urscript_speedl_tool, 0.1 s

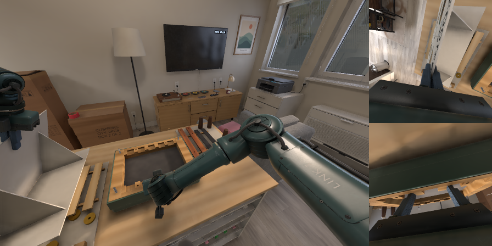R -115 490 334, -24 72 65, -94 0 -35, 79. L -544 264 297, -34 93 -15, 86 37 36, 3. Base. Camera 581, 0 52 85, 100 0 0

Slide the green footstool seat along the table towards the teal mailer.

speedl(in_tool([0.096, -0.012, -0.088, -0.03, 0.06, -0.04]), a=5) # right
rq_move(96) # right
speedl(in_tool([0.000, 0.000, 0.000, 0.00, 0.00, 0.00]), a=5) # left
rq_move(245) # left
set_base([0.000, 0.000, 0.00])
